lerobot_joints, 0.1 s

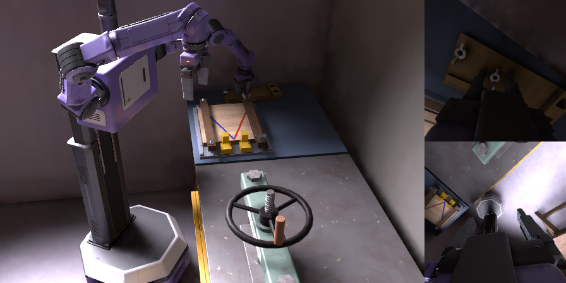R joints 152 31 54 82 3 -127 84, 470 -186 549, 0 0 -100, 0 -100 0, 94. L joints 99 51 -30 55 33 -49 85, 280 752 27, -13 10 -99, 62 79 0, 46. Torso joints 734. Base. Camera 1007 -1281 1197, -33 75 -57, 92 40 -1
{"right_j1.pos": 151.9, "right_j2.pos": 31.3, "right_j3.pos": 54.4, "right_j4.pos": 82.5, "right_j5.pos": 3.3, "right_j6.pos": -126.6, "right_j7.pos": 84.1, "right_grip.pos": 100, "left_j1.pos": 98.7, "left_j2.pos": 51.4, "left_j3.pos": -30.0, "left_j4.pos": 55.4, "left_j5.pos": 33.0, "left_j6.pos": -48.9, "left_j7.pos": 85.5, "left_grip.pos": 49, "t1.pos": 733.6, "forward.pos": 0.0, "left.pos": 0.0, "turn_left.pos": 0.0}

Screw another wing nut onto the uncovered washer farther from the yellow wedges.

{"right_j1.pos": 152.0, "right_j2.pos": 31.3, "right_j3.pos": 54.4, "right_j4.pos": 82.5, "right_j5.pos": 3.3, "right_j6.pos": -126.6, "right_j7.pos": 84.1, "right_grip.pos": 100, "left_j1.pos": 98.6, "left_j2.pos": 51.4, "left_j3.pos": -29.9, "left_j4.pos": 55.3, "left_j5.pos": 33.0, "left_j6.pos": -48.9, "left_j7.pos": 85.5, "left_grip.pos": 6, "t1.pos": 733.6, "forward.pos": -0.1, "left.pos": 0.0, "turn_left.pos": 0.0}
